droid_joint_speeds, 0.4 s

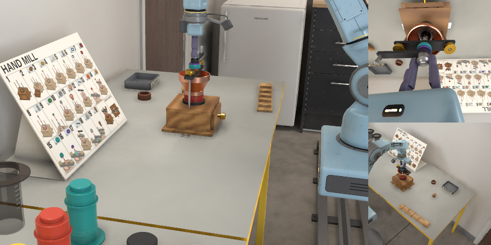R joints 19 25 28 95 -33 74 -20, 559 10 984, 0 1 -100, -21 98 1, 23. Torso joints 427. Base. Camera 230 1432 1312, 23 -91 -35, -97 -25 2

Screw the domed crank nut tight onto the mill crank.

[-0.28, 0.01, -0.40, -0.09, 0.16, 0.02, 1.88, 0.81, 0.002, 0.000, 0.000, 0.000]
